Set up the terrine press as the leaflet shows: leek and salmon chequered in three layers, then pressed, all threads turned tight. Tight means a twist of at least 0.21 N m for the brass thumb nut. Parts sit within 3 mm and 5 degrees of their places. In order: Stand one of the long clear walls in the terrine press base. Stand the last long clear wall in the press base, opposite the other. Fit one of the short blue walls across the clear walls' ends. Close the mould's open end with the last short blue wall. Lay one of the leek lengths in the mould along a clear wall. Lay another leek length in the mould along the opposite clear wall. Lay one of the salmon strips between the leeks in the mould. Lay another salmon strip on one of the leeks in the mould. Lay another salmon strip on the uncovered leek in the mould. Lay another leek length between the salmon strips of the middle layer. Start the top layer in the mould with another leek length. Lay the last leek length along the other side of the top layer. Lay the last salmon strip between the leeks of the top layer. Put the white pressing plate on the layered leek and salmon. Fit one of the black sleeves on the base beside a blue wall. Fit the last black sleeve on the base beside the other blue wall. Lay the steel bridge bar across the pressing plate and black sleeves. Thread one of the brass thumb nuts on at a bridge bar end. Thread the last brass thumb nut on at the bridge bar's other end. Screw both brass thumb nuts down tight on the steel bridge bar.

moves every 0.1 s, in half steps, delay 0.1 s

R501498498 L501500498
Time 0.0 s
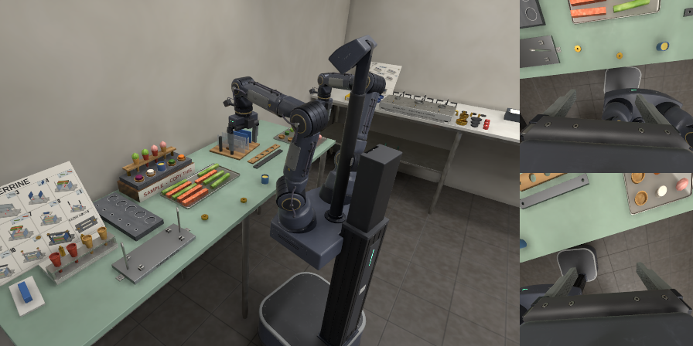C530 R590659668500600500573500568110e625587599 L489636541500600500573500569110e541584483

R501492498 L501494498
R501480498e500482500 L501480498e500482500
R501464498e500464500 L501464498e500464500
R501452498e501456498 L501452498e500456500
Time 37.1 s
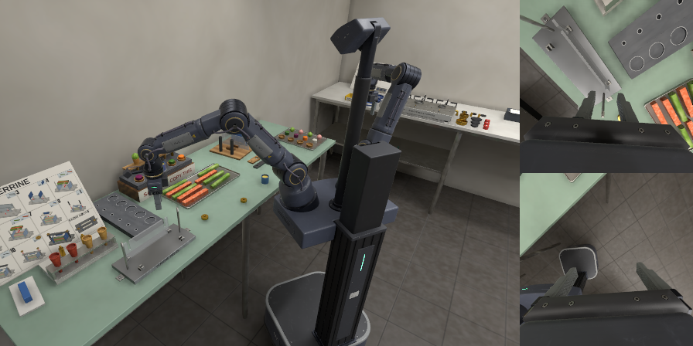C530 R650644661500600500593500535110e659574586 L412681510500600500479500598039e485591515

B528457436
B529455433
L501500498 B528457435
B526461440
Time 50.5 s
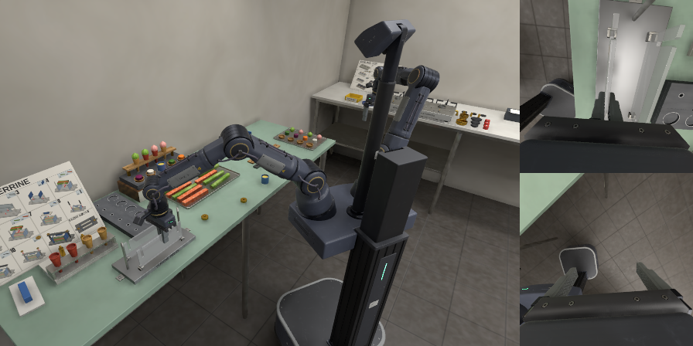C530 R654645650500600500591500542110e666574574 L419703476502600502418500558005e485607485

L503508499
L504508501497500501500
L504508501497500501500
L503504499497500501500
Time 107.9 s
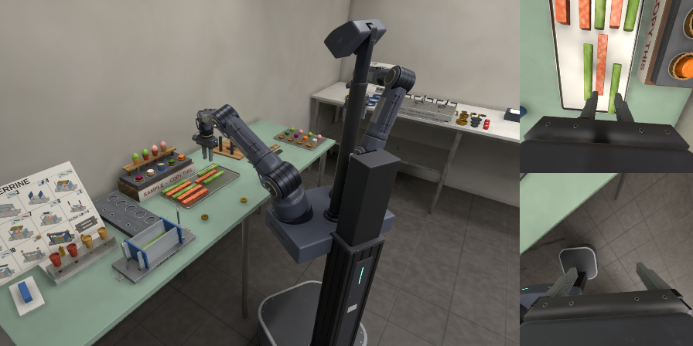C530 R627645645500600500590500544110e640574568 L440697628500600499418500558030e472617559

L514508559
L508504534
L503500516
hold
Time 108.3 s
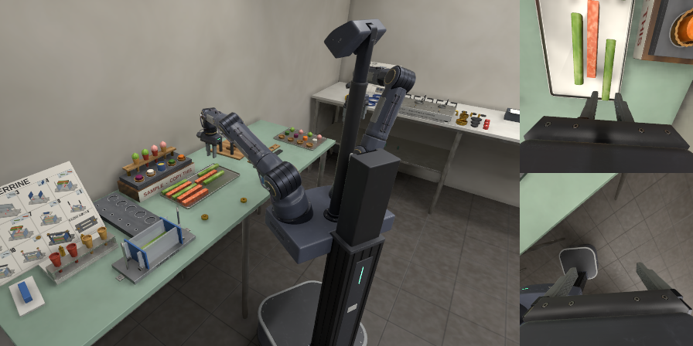C530 R627645645500600500590500544110e640574568 L443698637499600499418500558030e476627567

hold
L501498498
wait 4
L499498496
hold
hold
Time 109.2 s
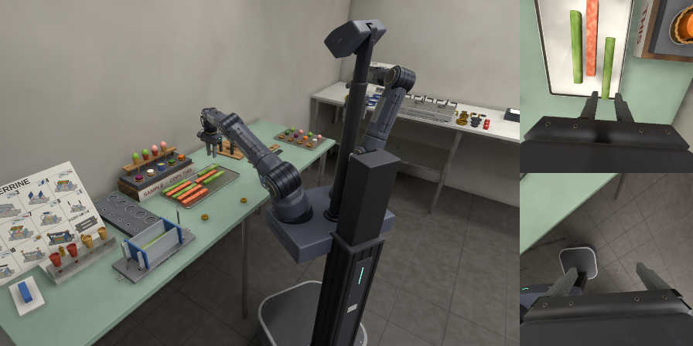C530 R627645645500600500590500544110e640574568 L442698637499600500418500558030e476626567

hold
L496512492501500498500
L492528487
L488548479
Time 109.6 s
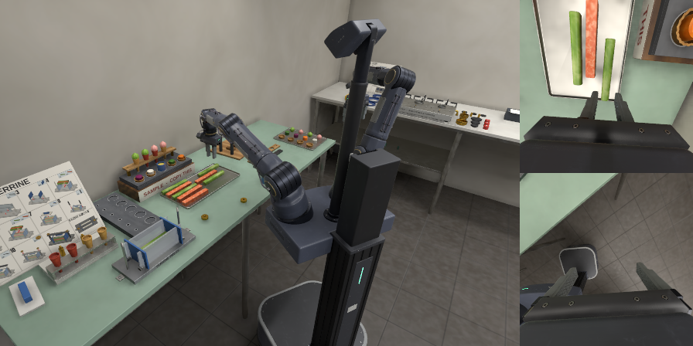C530 R627645645500600500590500544110e640574568 L442701636500600500418500558030e475627567

L485560474
L488558479
L496544488
L500530494
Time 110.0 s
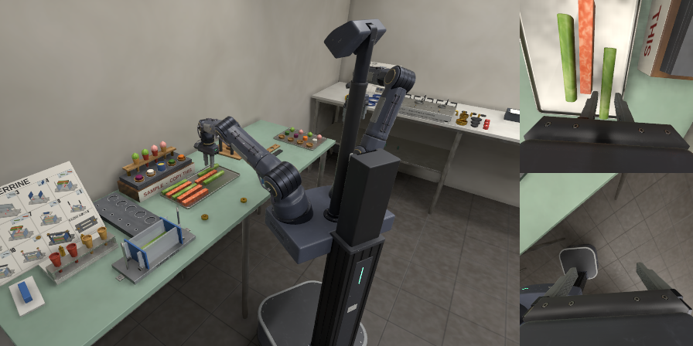C530 R627645645500600500590500544110e640574568 L439712633500600500418500558030e472630565

L501518498
L499508497
hold
hold
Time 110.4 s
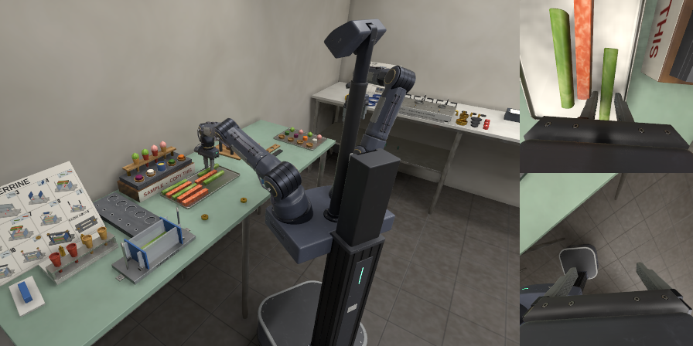C530 R627645645500600500590500544110e640574568 L439716632500600500418500558030e472632566

L501498498503500499470
hold
L501498498500500500500
hold
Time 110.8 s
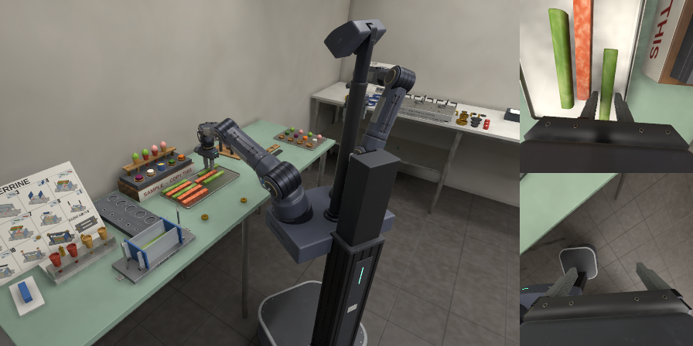C530 R627645645500600500590500544110e640574568 L439716632501600501418500558021e471632565

hold
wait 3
L501486498
L501468496
L499442489e497468484
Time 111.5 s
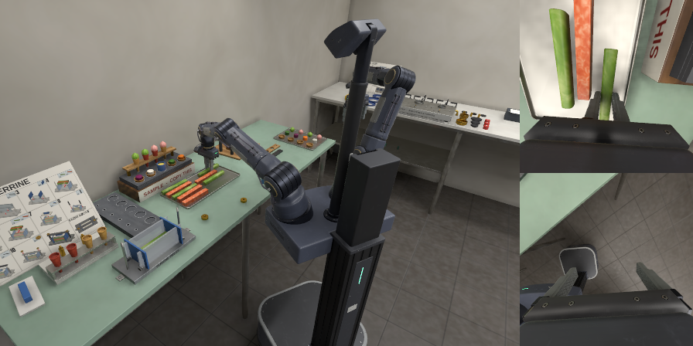C530 R627645645500600500590500544110e640574568 L439714632501600500418500558020e472630565

L497426478e492454472
L492436447
L487458418499500497500
L486470403
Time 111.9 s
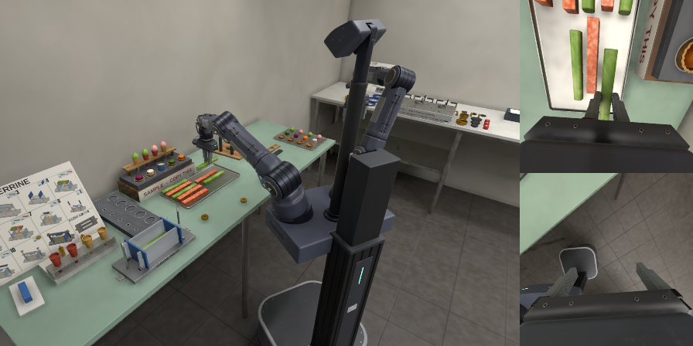C530 R627645645500600500590500544110e640574568 L438701624500600501418500558020e469616554

L485476398497500497500
L486478396497500497500
L484478398
L485478400499500497500
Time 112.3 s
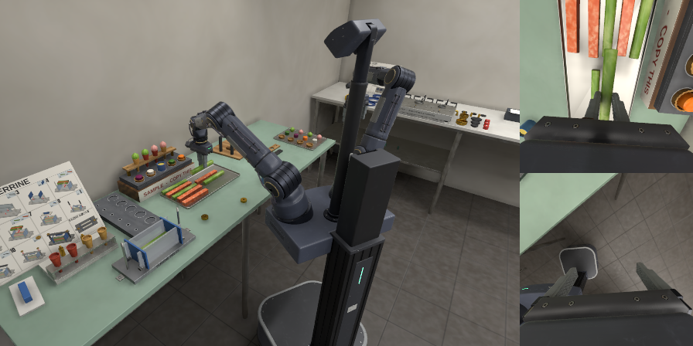C530 R627645645500600500590500544110e640574569 L434697602502600499418502558020e467603538

L484478398497500497500
L484478396497500497500e502468431
L485480398
L485480398499500497500
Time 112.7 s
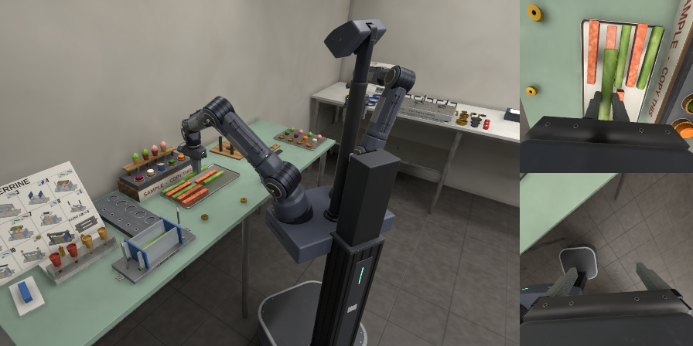C530 R627645645500600500590500544110e640574569 L430692580504600498418504558020e468595523

L485478398497500497500
L485478398497500497500
L485480400
L485480398499500497500
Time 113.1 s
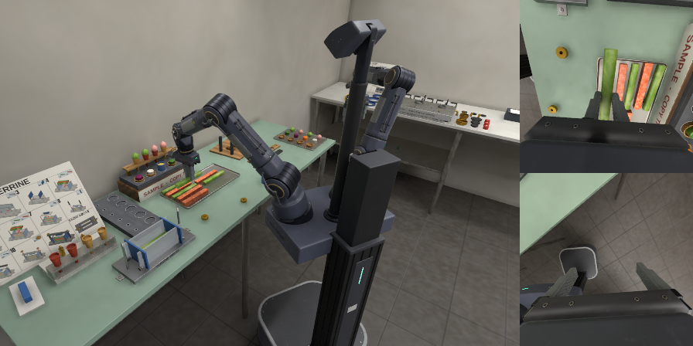C530 R627645645500600500590500544110e640574569 L427688558506600497418507558020e472589511

L484478396497500497500
L485478400
L487480401499500497500
L487480401499500497500
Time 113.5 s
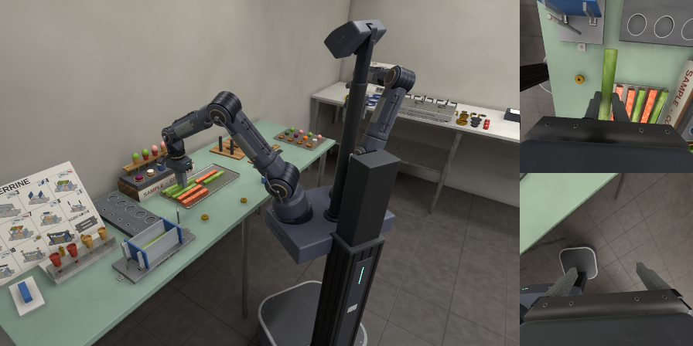C530 R627645645500600500590500544110e640574569 L423684536507600496419509557020e476585502

L484478398
L484478398497498497500
L485480398
L485484398
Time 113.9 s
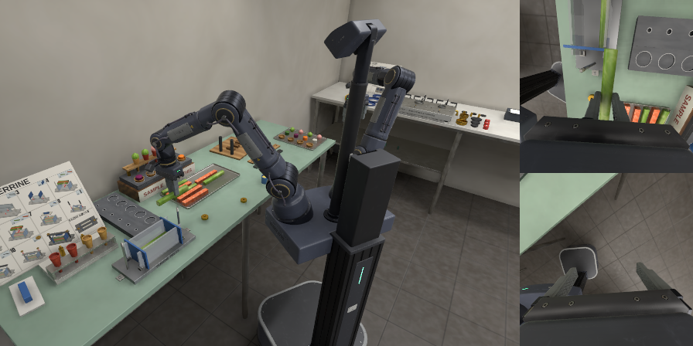C530 R627645645500600500590500544110e640574569 L420679514510599495418511557020e480583497

L484490396498500499500e500502475
L484500396497500497500
L487514401
L489538425
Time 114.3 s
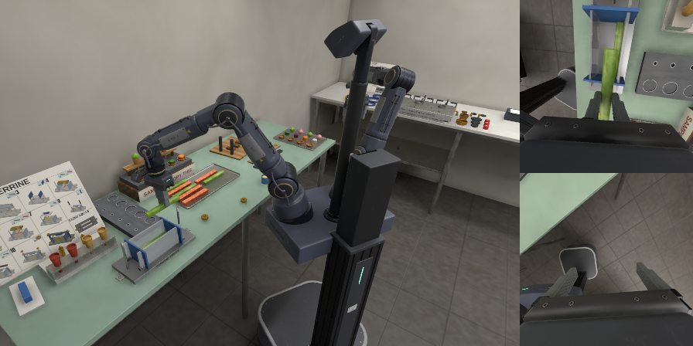C530 R627645645500600500590500544110e640574569 L416679492512599493419513557020e478585492

L493558445498500499500
L497552470
L500534487
L501514496
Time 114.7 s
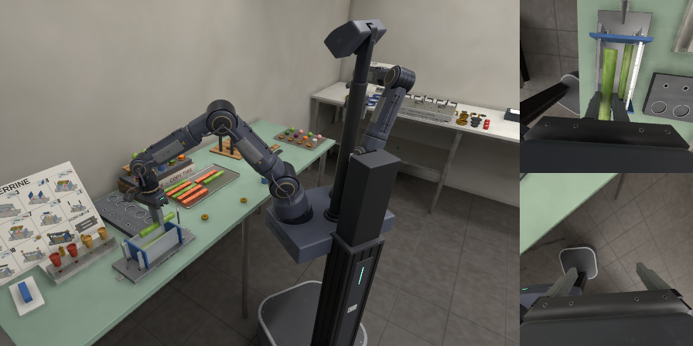C530 R627645645500600500590500544110e640574569 L414689482512599493419514557020e472589491

hold
L503498499
hold
L503498499
hold
L504498499
hold
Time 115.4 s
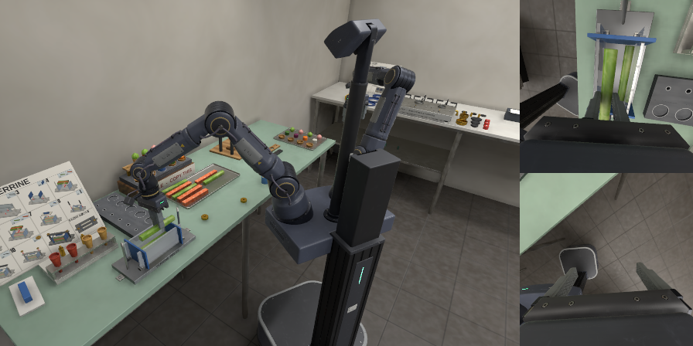C530 R627645645500600500590500544110e640574569 L414691482512599493419514557020e472589491

hold
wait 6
L495502490505500497500
L488506479508500496500
L489510482505502497500
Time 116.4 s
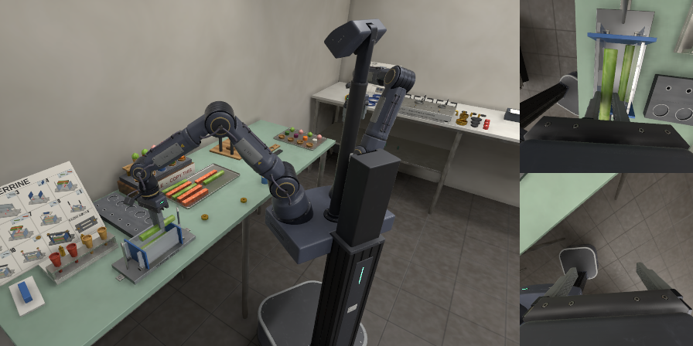C530 R627645645500600500590500544110e640574569 L414691480513599495419514557020e470591490

L494510492503502499500
L499508496
L501506496
L501510498497500503500
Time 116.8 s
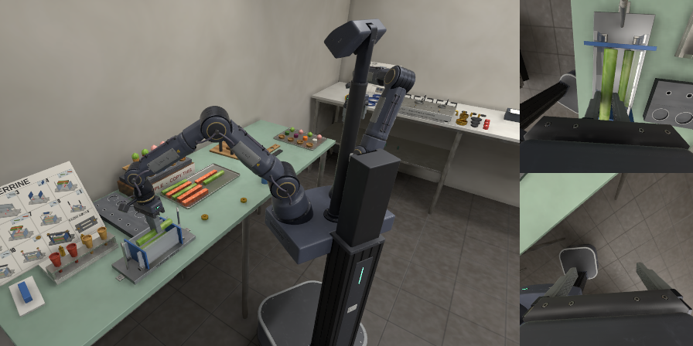C530 R627645645500600500590500544110e640574569 L412693479514599496420514558020e469593489

L503514499494500504500
L503524499494500504500
L503536499495500503500
L502546501
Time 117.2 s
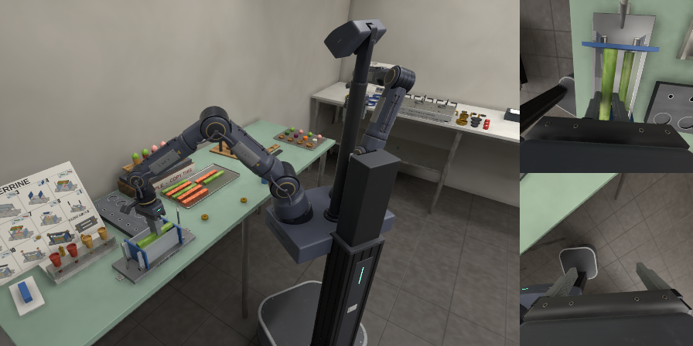C530 R627645645500600500590500544110e640574569 L412698478512599493419514557020e467594490

L502550501
L503548499
L503542499
L503530499
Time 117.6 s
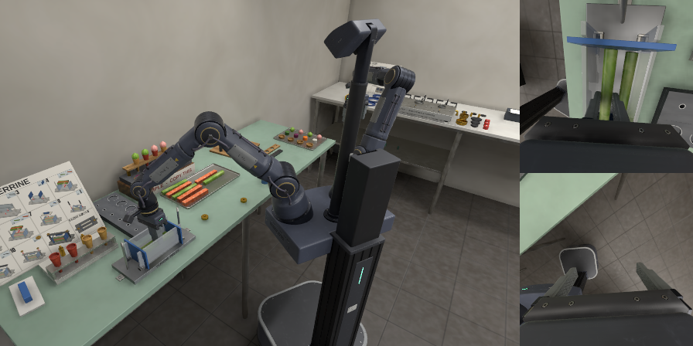C530 R627645645500600500590500544110e640574569 L412709478512599492419514557020e463599490

L503518499
L503506499
hold
hold
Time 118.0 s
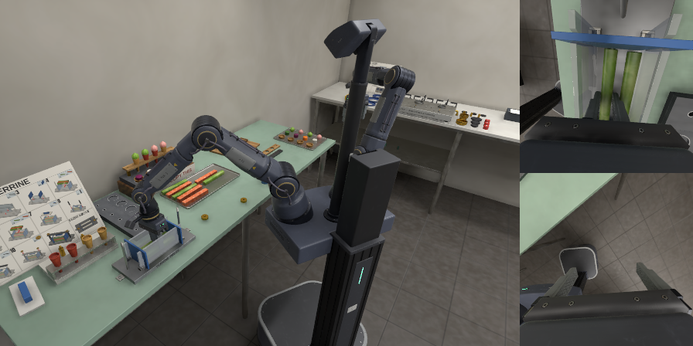C530 R627645645500600500590500544110e640574569 L412713478512599492419514557020e461601490

L503498499499500502510
L503498499499500502504
hold
hold
